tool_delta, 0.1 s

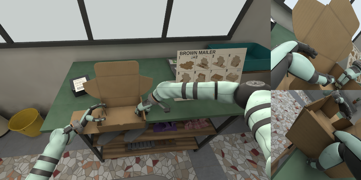R 44 559 348, 0 100 1, -99 0 -11, 12, tips 13 26 104, 18 50 104, 8 52 104. L -152 493 318, 99 3 12, 12 12 -99, 62, tips 21 -3 105, 18 -79 106, 8 -77 106. Base. Head -6 41. Camera 1413, 1 72 69, 100 -1 0

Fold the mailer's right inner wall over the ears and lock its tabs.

R500497509500501500493t500508498i499497500m495499500 L503498499501501499504t492502500i499500500m496497500 B500500500
